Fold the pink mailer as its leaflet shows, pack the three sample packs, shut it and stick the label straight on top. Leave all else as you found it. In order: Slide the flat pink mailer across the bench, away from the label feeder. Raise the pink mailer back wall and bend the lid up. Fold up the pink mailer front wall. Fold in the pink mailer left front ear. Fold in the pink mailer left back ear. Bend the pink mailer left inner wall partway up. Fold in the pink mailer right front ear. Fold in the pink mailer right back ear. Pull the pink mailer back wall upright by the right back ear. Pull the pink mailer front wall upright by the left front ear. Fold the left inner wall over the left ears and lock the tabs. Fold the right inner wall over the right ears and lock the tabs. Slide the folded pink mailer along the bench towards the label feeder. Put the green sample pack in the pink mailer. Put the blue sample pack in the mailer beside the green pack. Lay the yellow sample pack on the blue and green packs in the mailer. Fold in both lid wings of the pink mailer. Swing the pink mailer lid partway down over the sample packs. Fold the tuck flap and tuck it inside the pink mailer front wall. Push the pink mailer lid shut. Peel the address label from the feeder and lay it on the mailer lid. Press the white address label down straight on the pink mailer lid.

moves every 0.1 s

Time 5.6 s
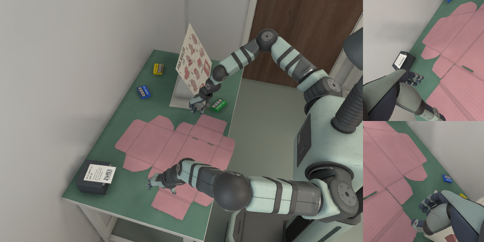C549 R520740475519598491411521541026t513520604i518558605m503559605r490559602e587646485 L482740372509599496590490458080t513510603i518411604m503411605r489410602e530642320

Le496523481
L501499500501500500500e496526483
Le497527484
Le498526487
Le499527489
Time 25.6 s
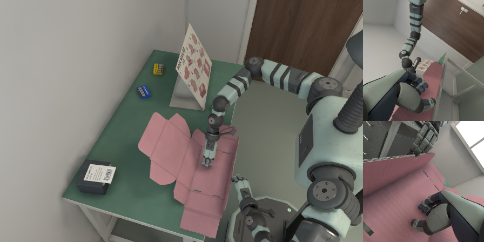C549 R533755414501600505472505404025t513520604i517557605m503558605r490559603e578676481 L558747380491581558514559420025t513480604i517442605m503442605r490442602e558690271

Ri501515501 L467497510480507497500r499495500
L466502510480508498500
Ri501515501 L468509509481508499500r499495501
L473513508482507499500
Ri501514501 L479517506485506499500r499496502
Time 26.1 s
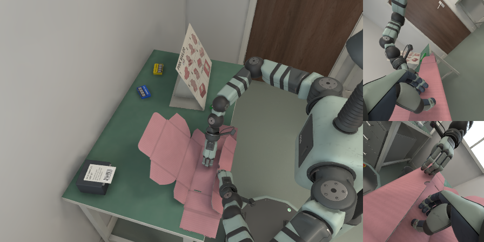C549 R533755414501600505472505404026t513520604i518559605m503559605r490559603e578676481 L545749383499596529501529404025t513480604i517442605m503442605r490442600e544681282

L481520504488505499500
L483520502491502499500
L485519500r498491505
Ri501510501m501503501 Lm500498501r497489506
Ri501509501 L487516497498497498500r497488507
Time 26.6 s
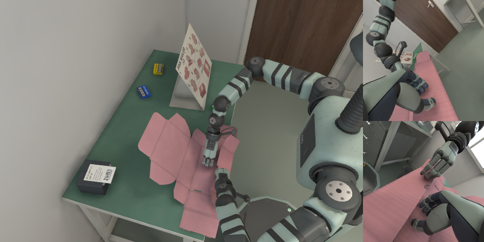C549 R534755414500600505471505404028t513520604i518562605m502559606r490559603e578676480 L543750385499598521494521402024t513480604i517442605m503443604r492446597e539679287

Ri501508501 L494506493504496497500r497487507
L503495487512494497500m500497501r496487507e523507472
Ri500507501m500502501 L515491482518494497500m500499500r495490505e535509461
L526490478520495497500m500501500r494494502e540507461
Ri499507501 L531496472519497498500m500501500r496497501
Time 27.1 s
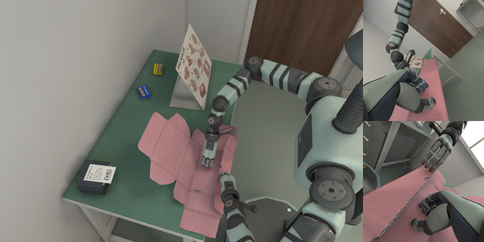C549 R533755414502600504472505404027t513520604i519561605m504558605r490559603e578676481 L549746378499590543501543410026t513480604i517442605m503441605r487433605e552682273

L530503469518499499500r498499501
Ri499506502 L525508469516500500500r499501500
L520510473512500500500r500503500
Ri499505502m500504501 L512507484506500500500r504505498
Lr504505498
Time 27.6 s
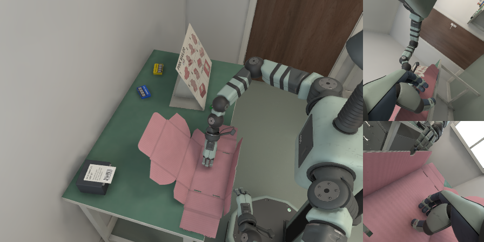C549 R533755413502600504472505404027t513520604i518559606m503559606r490559603e578676481 L561748365499578563501563422025t513480604i517442605m503441605r486435605e565682263

Ri499506501 Lr504505498
Lr502504498
Rm500501500
hold
L499501501
Ri499506500 L499501502
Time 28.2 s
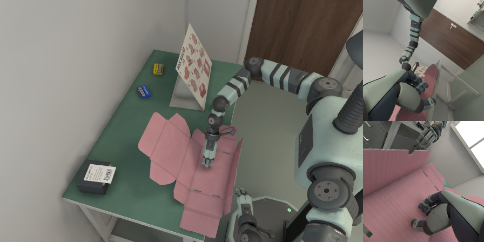C549 R533755413502600504472505404027t513520604i518559606m503560606r490559603e578676481 L561748365499578563501563422025t513480604i517442605m503441605r490441602e565682263

Rm500500501
R502512504m500499500
hold
hold
L500505489502501500500
R502510505m500499501 L499510476504502500500
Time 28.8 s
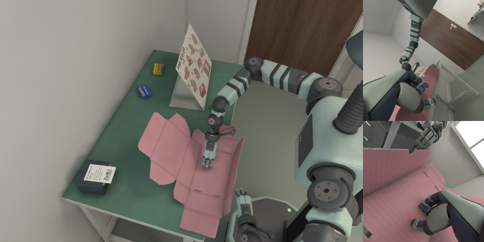C549 R533755413502600504472505404027t513520604i518559605m503560605r490559603e578676480 L561749364499577564501564423025t513480604i517442605m503441605r490441602e565682263

L497513468505502500500
L496512468504502500500
Rm500498501 L492507475502503500500
Ri498505501 L487501485501503500500
Ri498505502 L480496492499503500500
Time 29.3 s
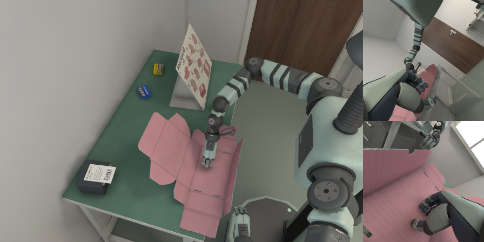C549 R533755413502600505472505404027t513520604i517559605m503560605r490559603e578676480 L557753350502573568497568427025t513480604i517442605m503441605r490441602e568679261

L475494495498504499500
Rm500498501 L472493500498505500500
R502511505i500505501 L473494505497505500500
L476495511495506501500r499500500
L477496515494506501500
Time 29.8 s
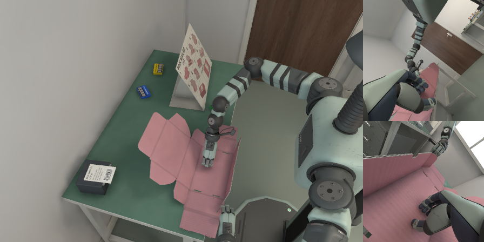C549 R533755413502600504472505404026t513520604i517559606m504558606r490559603e578676480 L544750350508576564491565424025t513480604i517442605m503441605r490441602e564678263

Ri500505501 L480497519493507501500e482503512
L483498522492508501500
Ri501505501 L488499525492509502500
Rm499500500 L491499526490509503500
L496500528489511503500
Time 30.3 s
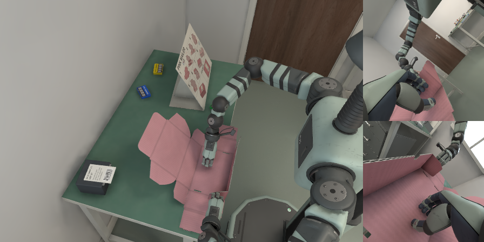C549 R533755413502600504472505404026t513520604i518559606m504557606r490559603e578676480 L536750361514585551477553418025t513480604i517442605m503442605r489441602e552679272

L502500528488513504500
L507500528486513505500
Rm500501500 L511499526485512507500
Ri500504500 L515499521487510507500e480494525
L517500516489508506500i501498500e486497520
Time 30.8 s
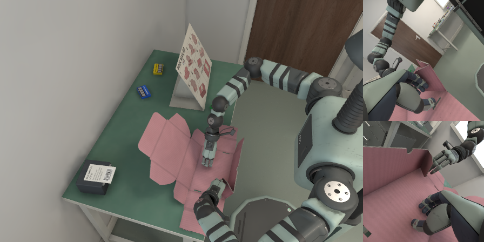C549 R533755413502600504472505404027t513520604i518560606m503558605r490559603e578676481 L540750373514596526455530416024t513480604i517443605m503442605r489441602e539675286

Ri500503500 L516502511492505504500
Rm500501500 L513503508495503503500i501497500
Ri499502501 L508502504
Rm501502500
Ri499501502m501502501 L499498500i500498501
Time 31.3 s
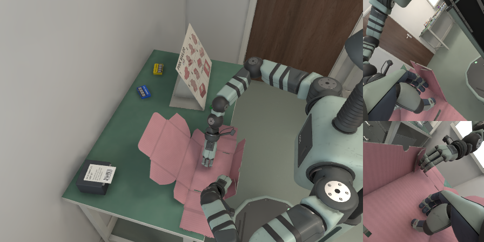C549 R533755413502600504472505404027t513520604i518560605m503558605r490559603e578676480 L545751376510598518449520416025t513480604i518442605m503441605r489441602e537675290

L496494498i500498501
L490485495
L486475492
L485465487
L487461484i500501500
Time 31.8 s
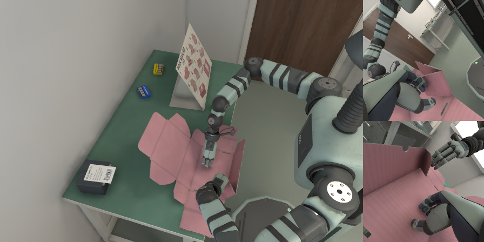C549 R533755413502600504472505404027t513520604i517559606m504560605r490559603e578676480 L539741372511598518449521416026t513480604i518440606m503441605r489441602e538668286

Ri500501500m499500500 L487469483500499499500
Rm499499500 L485481483500497497500
L481494485501491494500
L477501486502485491500
L475505487502480488500
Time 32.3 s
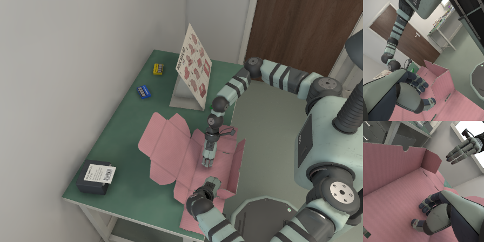C549 R533755413502600504472505404027t513520604i518559605m503559605r490559603e578676480 L530733363516596521462526411026t513480604i518441606m503441605r489441602e544665279

L472507487503476486500
L469509488503473484500
L468510489504471483500
L468511490504470483500e509519492
L470512491503473484500
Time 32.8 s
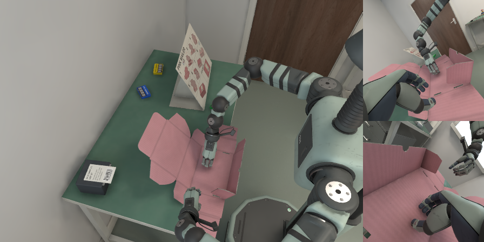C549 R533755413502600504472505404026t513520604i518559605m503559605r490559603e578676480 L515737357529588538517535408026t513480604i518441606m503441605r489441602e549672274

Ri500501501 L481508495502483490500
hold
hold
Rm501500500 L501499501500500500500
hold
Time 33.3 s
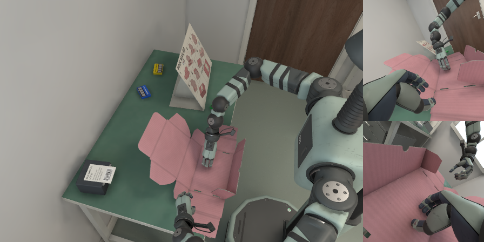C549 R533755413502600504472505404026t513520604i518559605m503559605r490559603e578676480 L510739356530584544533534412026t513480604i518441606m503441605r489441602e550675273

L498501501500499499500
Ri500501501 L488506499501491495500
Rm499500500 L477511497502484491500
L473515496502484491500
L473516499501488493500
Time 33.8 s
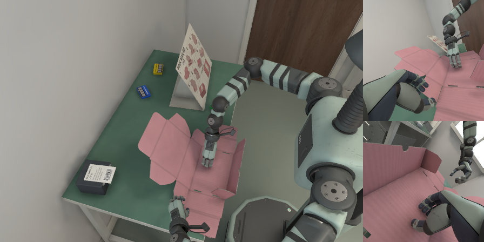C549 R533755413502600504472505404026t513520604i518559605m503558605r490559603e578676480 L502743355530580551551532420026t513480604i518441606m503441605r489441602e549678275

L474521504
L477526510500498499500
L484524516
L492517521
L501509524
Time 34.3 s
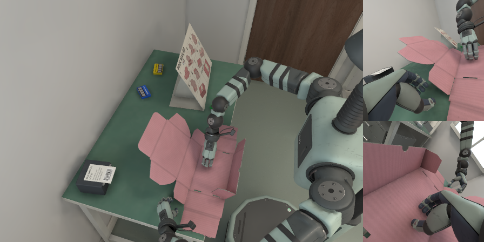C549 R533755413502600504472505404026t513520604i518559605m503558605r490559603e578676480 L492754360531579553557530423026t513480604i518441606m503441605r489441602e542686286

L508503524500500501500
L513497512500501505500
L517493498499502510500
L521489492499502515500e516492475
L524487495499502518500i500501499e520492473
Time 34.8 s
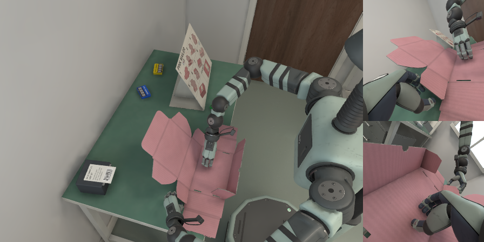C549 R533755413502600504472505404026t513520604i518559606m503558605r490559603e578676480 L498752364521583552551536422026t513480604i518440606m503441605r489441602e545684281

L525486499499501520500
L525486502499500520500
Ri499501500 L525488506498500517500
L524491509497500514500
L523493515495500511500
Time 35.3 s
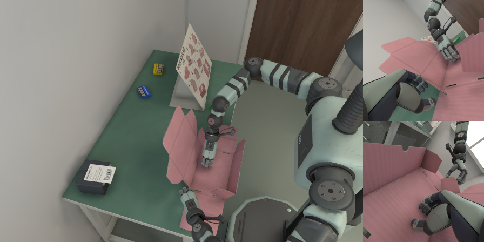C549 R533755413502600504472505404026t513520604i517559605m503558605r490559603e578676480 L510746365493587549536548420025t513480604i518442605m503441605r489441602e553681271

L521495520494500509500
L516496523493500506500i500500501
L511498525492499503500
Ri500500501 L506502528492497499500
Rm501501500 L503505529492495497500i500499500
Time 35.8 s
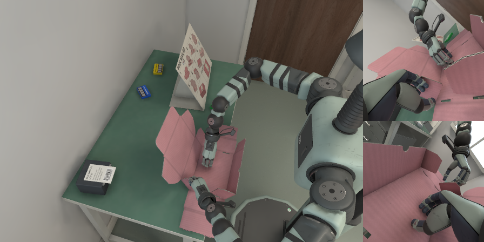C549 R533755413502600504472505404026t513520604i517559605m503558605r490559603e578676480 L517745376485591538534540415025t513480604i518442606m503442605r489441602e549681276

Rm501501500 L501506527493494497500e482508523
L500507523494495497500e485509522
Ri500500501 L498508518495496497500
L496509514496497498500
L495508511497498499500
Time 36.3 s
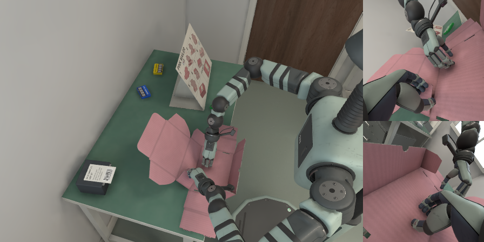C549 R533755413502600504472505404027t513520604i518559605m504559605r490559603e578676480 L516749387487595527543530415025t513480604i518441605m503442605r489441602e541685287

L495507508498498499500m500499500
L497504505
hold
L500498500r501500500
L499493498
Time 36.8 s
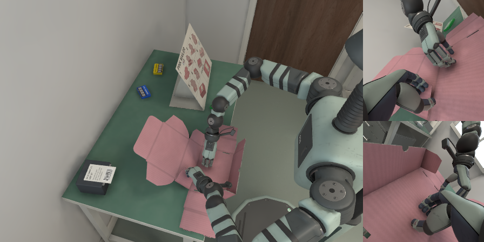C549 R533755413502600504472505404027t513520604i518559605m504559605r490559603e578676480 L515751389487596525545528415025t513480604i518441605m503442605r489441602e539685290

L496482494
L492472492
L487465492499500500500
L484464493
L486468495
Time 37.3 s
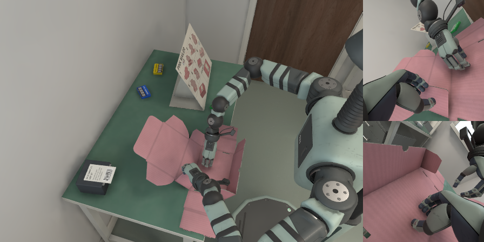C549 R533755413502600504472505404027t513520604i518559605m504559605r490559603e578676480 L510737385487596524545528415026t513480604i518441605m503441605r490441602e540676286

L490475495
L495486497e501495498
L499495500e501502498
Le500502500
L500500501
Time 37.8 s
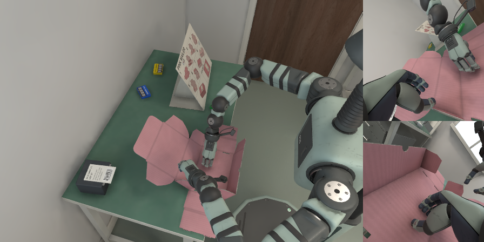C549 R533755413502600504472505404027t513520604i518559605m504559605r490559603e578676480 L507730383487596524545527415026t513480604i518441605m503441605r490441602e540673284

L500500501
hold
L503499493502502501500t500504500i500497500m500497500r500497500
L507497478505506502500t500507500i500493500m500493500r500493500
Ri499500500 L514496460508510504500t500507500
